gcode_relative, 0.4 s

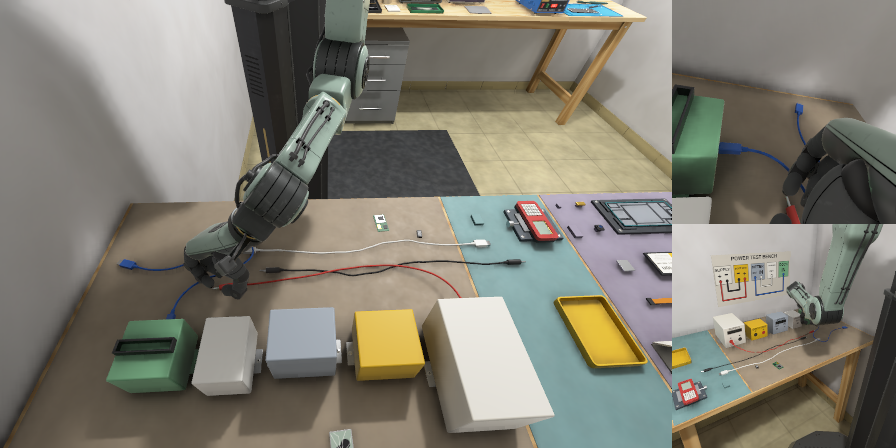R 132 -546 42, 10 -23 -97, -99 -12 -7, 10, tips 23 35 129, 24 77 131, 8 52 90, -13 48 80. Base. Camera 453 -673 564, -33 56 -76, 84 54 3

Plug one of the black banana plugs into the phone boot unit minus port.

G91 G1 X21.6 Y43.3 Z1.7 A0.3 B-3.7 C-16.2 S10.5
